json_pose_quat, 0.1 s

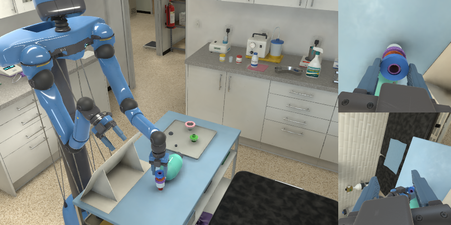R 545 -218 407, 77 0 -64, -55 -50 -67, 64. L 623 -26 119, -1 0 -100, -93 -36 1, 52. Base. Camera 1344 -976 1222, -48 70 -52, 83 55 -2
{"right": {"position": [0.545, -0.218, 0.407], "rotation": [0.214, -0.784, 0.453, -0.365], "gripper": 0.064}, "left": {"position": [0.623, -0.026, 0.119], "rotation": [0.002, 0.824, -0.566, -0.003], "gripper": 0.052}, "base": [0.000, 0.000, 0.000]}

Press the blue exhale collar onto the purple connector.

{"right": {"position": [0.544, -0.218, 0.407]}, "left": {"position": [0.623, -0.025, 0.119], "gripper": 0.040}}
